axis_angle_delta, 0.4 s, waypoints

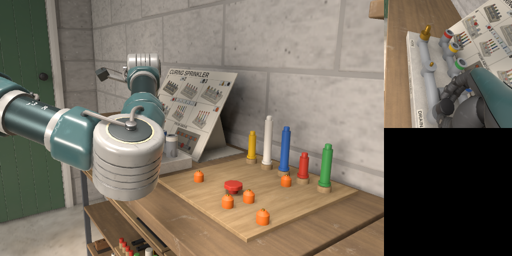R 285 -513 102, 8 11 -99, 94 -35 3, 22, tips 15 28 124, 24 65 125, 6 66 125, -10 42 56, -22 42 51. Base. Camera -563 -398 322, 93 -29 -23, -30 -95 0

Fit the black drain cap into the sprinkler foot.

position: 0.0 0.0 -1.1; gripper: 0.7; thumb: 0.1 0.9 -0.2; index: 0.0 -0.4 -0.1; middle: 0.0 -0.5 -0.2; ring: 0.0 0.0 0.0; little: 0.1 -0.1 0.1
base: 0.0 0.0 0.0
